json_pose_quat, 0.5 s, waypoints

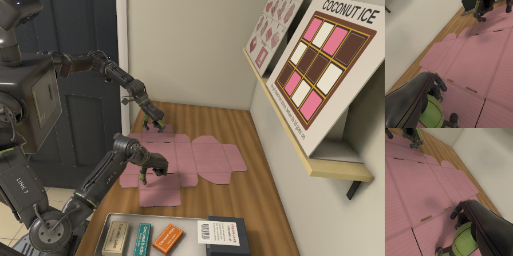R 467 -97 31, 5 4 -100, 84 54 6, 42, tips 15 5 124, 16 79 112, 7 44 75, -10 40 66, -22 39 60. L 466 219 32, 5 -3 -100, -83 55 -6, 32, tips 16 -13 112, 16 -78 109, 6 -43 75, -10 -40 66, -21 -39 60. Base. Camera 445 -849 706, 16 84 -51, 99 -13 10
{"right": {"position": [0.467, -0.097, 0.031], "rotation": [0.012, 0.478, 0.878, 0.027], "gripper": 0.042, "thumb": [0.015, 0.005, 0.124], "index": [0.016, 0.079, 0.112], "middle": [0.007, 0.044, 0.075], "ring": [-0.010, 0.040, 0.066], "little": [-0.022, 0.039, 0.060]}, "left": {"position": [0.466, 0.219, 0.032], "rotation": [0.015, -0.473, 0.881, -0.026], "gripper": 0.032, "thumb": [0.016, -0.013, 0.112], "index": [0.016, -0.078, 0.109], "middle": [0.006, -0.043, 0.075], "ring": [-0.010, -0.040, 0.066], "little": [-0.021, -0.039, 0.060]}, "base": [0.000, 0.000, 0.000]}

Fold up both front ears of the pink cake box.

{"right": {"position": [0.407, -0.110, 0.026], "rotation": [0.009, 0.232, 0.972, 0.047], "gripper": 0.019, "thumb": [0.016, 0.021, 0.110], "index": [0.017, 0.070, 0.105], "middle": [0.007, 0.044, 0.073], "ring": [-0.010, 0.040, 0.065], "little": [-0.021, 0.039, 0.059]}, "left": {"position": [0.406, 0.232, 0.027], "rotation": [0.012, -0.226, 0.973, -0.043], "gripper": 0.019, "thumb": [0.016, -0.021, 0.107], "index": [0.017, -0.071, 0.106], "middle": [0.006, -0.043, 0.073], "ring": [-0.010, -0.041, 0.065], "little": [-0.022, -0.039, 0.058]}}
